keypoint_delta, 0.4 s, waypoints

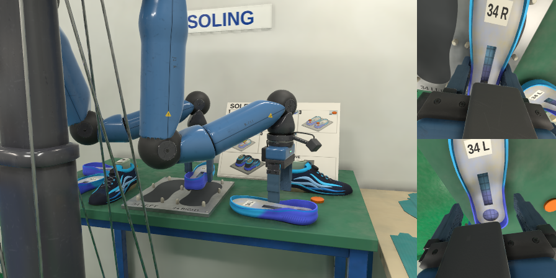R 179 287 871, 0 100 0, 47 0 88, 94. L -33 292 1038, 0 100 0, 97 0 -23, 55. Base. Camera 1205, 0 17 99, 100 2 0

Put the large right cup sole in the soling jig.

R500500500500500501500500501 L503515482490500496510500501 B500500500
